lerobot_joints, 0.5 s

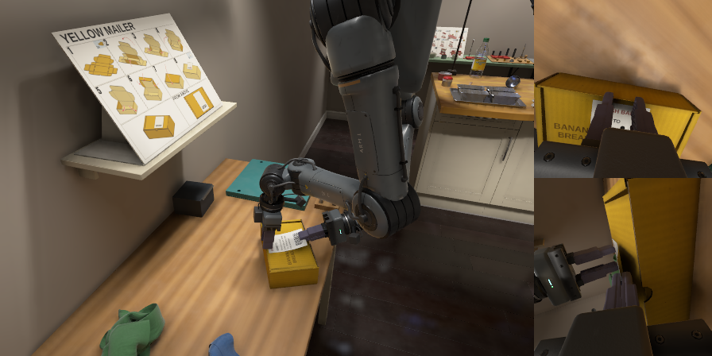R joints -21 8 -76 60 55 26 111, 139 54 901, 84 47 -26, -23 -13 -97, 0. L joints -22 7 -39 101 50 -71 20, 233 109 900, 9 5 -100, 49 -87 0, 26. Torso joints 765. Base. Camera -51 826 1569, 32 -80 -51, -93 -37 0
{"right_j1.pos": -21.4, "right_j2.pos": 7.6, "right_j3.pos": -75.5, "right_j4.pos": 60.3, "right_j5.pos": 55.3, "right_j6.pos": 26.1, "right_j7.pos": 110.6, "right_grip.pos": 0, "left_j1.pos": -22.0, "left_j2.pos": 6.9, "left_j3.pos": -39.3, "left_j4.pos": 101.3, "left_j5.pos": 49.5, "left_j6.pos": -71.4, "left_j7.pos": 19.7, "left_grip.pos": 28, "t1.pos": 764.8, "forward.pos": 0.0, "left.pos": 0.0, "turn_left.pos": 0.0}

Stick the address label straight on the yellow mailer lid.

{"right_j1.pos": -21.5, "right_j2.pos": 7.7, "right_j3.pos": -75.6, "right_j4.pos": 60.5, "right_j5.pos": 55.3, "right_j6.pos": 26.0, "right_j7.pos": 110.5, "right_grip.pos": 15, "left_j1.pos": -22.3, "left_j2.pos": 6.3, "left_j3.pos": -38.8, "left_j4.pos": 100.5, "left_j5.pos": 48.6, "left_j6.pos": -70.5, "left_j7.pos": 19.9, "left_grip.pos": 28, "t1.pos": 763.8, "forward.pos": 0.0, "left.pos": -0.2, "turn_left.pos": 0.0}
